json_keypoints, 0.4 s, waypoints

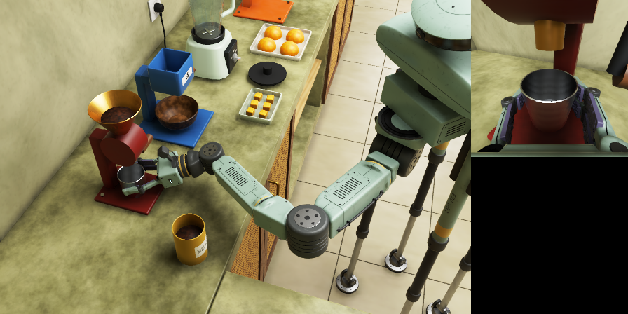R 874 -315 54, 92 -33 -22, -34 -94 0, 70. Camera 984 648 1076, -29 -64 -72, -90 44 -2
{"arm": {"points": [763.8, -275.2, 81.1, 889.1, -273.2, 54.3, 858.3, -357.4, 54.2]}}

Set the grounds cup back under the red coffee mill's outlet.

{"arm": {"points": [763.8, -275.2, 80.1, 892.9, -262.7, 53.3, 854.5, -367.9, 53.2]}}
